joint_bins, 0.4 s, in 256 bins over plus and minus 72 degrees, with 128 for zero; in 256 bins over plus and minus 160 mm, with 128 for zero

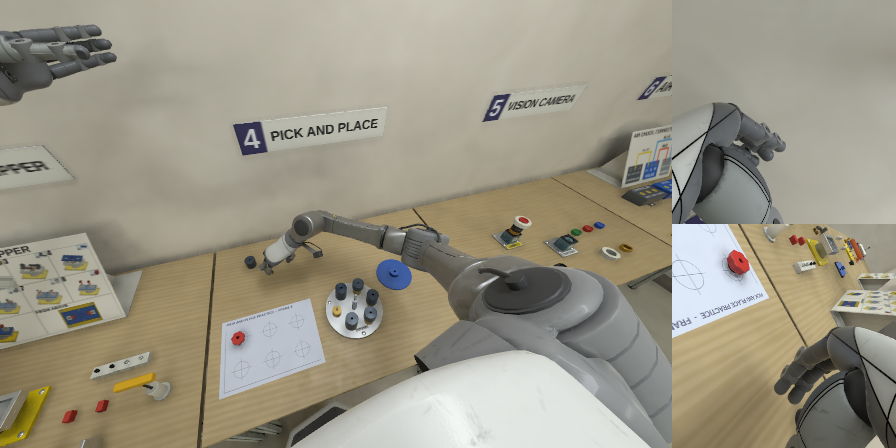R joints 37 35 -44 76 -102 51 105, 630 -92 80, 34 0 -94, -3 100 -1, 53, tips 13 16 134, 25 85 135, 7 86 136, -11 43 72. L joints 58 47 -20 109 76 -37 99, 695 77 713, -6 -99 9, -100 6 1, 104, tips 9 10 133, 25 -112 135, 7 -113 135, -11 -113 131. Torso joints 900. Camera 128 -40 760, 61 -35 -71, -49 -87 0

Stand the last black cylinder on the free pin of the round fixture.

141 109 127 100 119 119 135 132 128 128 128 128 128 128 128 128 128 128 128 128 128 128 128 128 128 128 128 255 128 128 128 128 128 128 128 128 128 128 128 128 128
